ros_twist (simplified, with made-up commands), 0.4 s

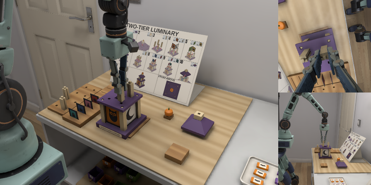R 433 -7 998, 0 0 -100, -100 0 0, 17. Base. Camera -156 -507 1447, 69 50 -53, 57 -82 -3

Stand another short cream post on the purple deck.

twist: {linear: {x: 0.000, y: 0.000, z: -0.020}, angular: {x: 0.00, y: 0.00, z: 0.00}}
gripper: {position: 0.008}
cmd_vel: {linear: {x: 0.000, y: 0.000}, angular: {z: 0.000}}
